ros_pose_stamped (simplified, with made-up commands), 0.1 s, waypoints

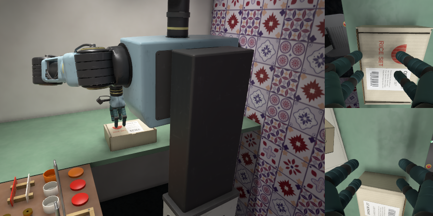R 427 -205 135, 26 -3 -96, -96 12 -26, 60, tips 18 -38 131, 19 38 131, -19 38 131, -19 -38 131. L 446 57 133, 1 -1 -100, 99 -12 1, 50, tips 18 33 131, 19 -33 131, -19 -34 131, -19 34 131. Base. Camera -526 389 607, 80 -47 -37, -50 -86 1
right_pose: {position: {x: 0.4267, y: -0.2049, z: 0.1354}, orientation: {x: -0.657, y: 0.742, z: -0.098, w: 0.089}}
right_gripper: {position: 0.0602}
right_thumb: {thumb_x: 0.0185, thumb_y: -0.0384, thumb_z: 0.1307}
right_index: {index_x: 0.0186, index_y: 0.0381, index_z: 0.1308}
right_middle: {middle_x: -0.0186, middle_y: 0.0377, middle_z: 0.1312}
right_ring: {ring_x: -0.0186, ring_y: -0.0381, ring_z: 0.1309}
left_pose: {position: {x: 0.4456, y: 0.0568, z: 0.1335}, orientation: {x: 0.749, y: 0.663, z: 0.001, w: 0.005}}
left_gripper: {position: 0.0503}
left_thumb: {thumb_x: 0.0183, thumb_y: 0.0335, thumb_z: 0.1313}
left_index: {index_x: 0.0186, index_y: -0.0331, index_z: 0.1312}
left_middle: {middle_x: -0.0186, middle_y: -0.0337, middle_z: 0.1309}
left_ring: {ring_x: -0.0186, ring_y: 0.0339, ring_z: 0.1310}
base: {forward: 0.0000, left: 0.0000, turn_left: 0.000}

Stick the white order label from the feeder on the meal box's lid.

right_pose: {position: {x: 0.4266, y: -0.2052, z: 0.1353}, orientation: {x: -0.657, y: 0.742, z: -0.099, w: 0.091}}
right_gripper: {position: 0.0604}
right_index: {index_x: 0.0186, index_y: 0.0383, index_z: 0.1308}
right_middle: {middle_x: -0.0186, middle_y: 0.0379, middle_z: 0.1312}
left_pose: {position: {x: 0.4677, y: 0.1599, z: 0.1474}, orientation: {x: 0.746, y: 0.665, z: 0.001, w: 0.001}}
left_gripper: {position: 0.0509}
left_thumb: {thumb_x: 0.0182, thumb_y: 0.0336, thumb_z: 0.1311}
left_index: {index_x: 0.0186, index_y: -0.0332, index_z: 0.1311}
left_middle: {middle_x: -0.0186, middle_y: -0.0340, middle_z: 0.1307}
left_ring: {ring_x: -0.0186, ring_y: 0.0338, ring_z: 0.1312}
